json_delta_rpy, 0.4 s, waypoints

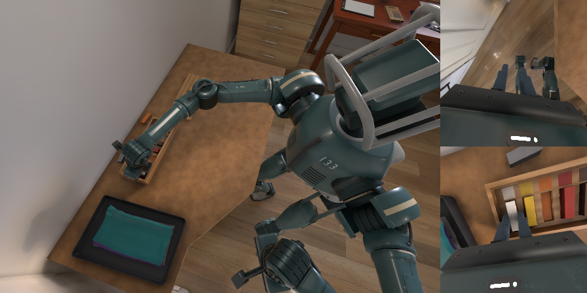R 654 -207 35, 20 -17 -97, -62 -79 1, 18. L 360 222 181, 0 0 -100, -18 -98 0, 24. Base. Camera 491 174 808, -20 -44 -88, -94 33 5

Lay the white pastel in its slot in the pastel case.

{"right": {"position": {"x": -1.4, "y": 0.9, "z": -1.1}, "grip": 0.14}, "base": {"forward": 0.2, "left": 0.2, "turn_left": 0.0}}
